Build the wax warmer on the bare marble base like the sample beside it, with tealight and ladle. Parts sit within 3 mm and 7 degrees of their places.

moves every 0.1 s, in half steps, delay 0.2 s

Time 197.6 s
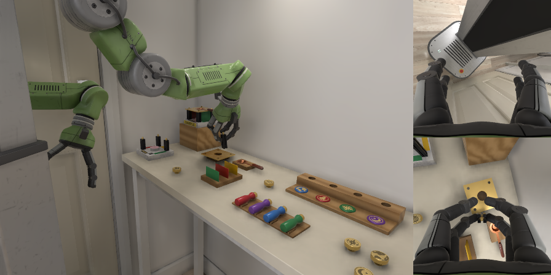C516 R517565492487586549588487545012t518485644i518513645m482514646r482485646e469508410 L407580426481585451419458459126t518574647i518426647m482426647r482574647e350513425

R389498525511488503500t500517492i500476486r500532482e461506465
R387500521513488504500t500511495i500485491m500472485r500528485e464504462
R386500514513490504500t500504498i500494497m500481491r500519491e468504458
R384500510513490504500t500497501i500503501m500490496r500510496e473504454
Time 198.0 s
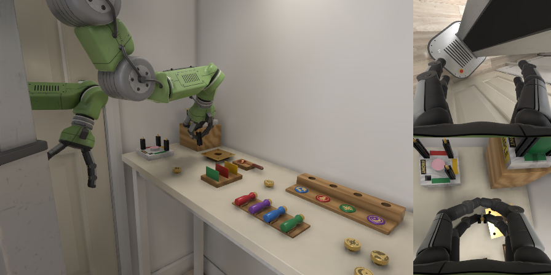C516 R494565499481582553584485553000t518493642i518503640m482512645r482487645e461510404 L407580426481585451419458459126t518574647i518426647m482426647r482574647e350514425

R384500504511492506500t500491503i500512505m500499500r500501500
R385500500511494506500r500501500
R391506497511494506500t500499501i500502501m500493497r500507498
R400516497511496506500t500512495i500483492m500479490r500521491
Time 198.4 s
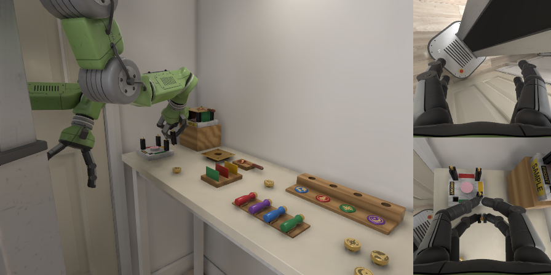C516 R466565501476577559580482557011t518485644i518512644m482514646r482485645e455510392 L406580426481585451419458459126t518574647i518426647m482426647r482574647e350514425

R422528497510496504500t500522489i500470482m500468481r500532481
R456540496i500476486
R483536500t500511494i500485491m500472484r500528484
Rt500504498i500494497m500480491r500519491
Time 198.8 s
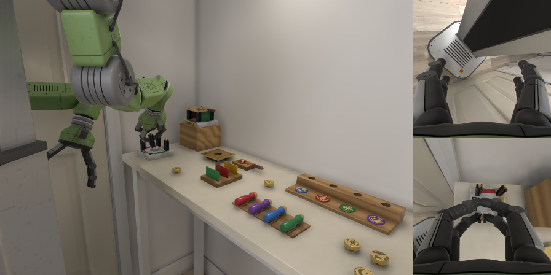C516 R451570500472573563579480558000t518493642i518503640m482512645r482487645e455510387 L406580426481585451419458459126t518574647i518426647m482426647r482574647e350514425

Rt500497501i500503501m500490496r500510496
Rt500491503i500512505m500499500r500500501
Rr500501500
R499500499t500500501i500501501m500491497r500509497
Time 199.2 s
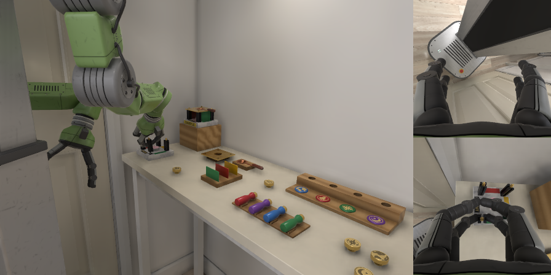C516 R450573500472573563579480558000t518490643i518505641m482513645r482486645e456511387 L407580426481585451419458459126t518574647i518426647m482426647r482574647e350514425

Rt500513494i500482491m500478489r500523489
Rt500522489i500470482m500467481r500533481
Rt500517491i500477486m500468481
Rt500508497i500489495m500476488r500524488
